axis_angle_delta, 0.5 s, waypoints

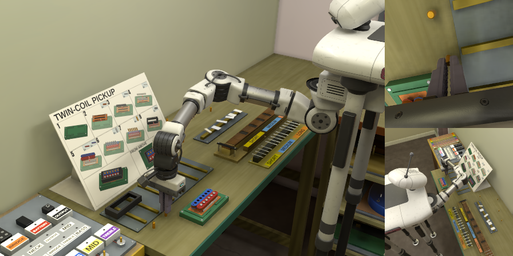R 525 483 31, 1 0 -100, 100 0 1, 6. Base. Camera -175 1440 910, 48 -75 -45, -83 -55 3

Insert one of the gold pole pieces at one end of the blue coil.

position: -1.2 -2.6 5.8; gripper: 0.0
base: 0.0 0.0 0.0
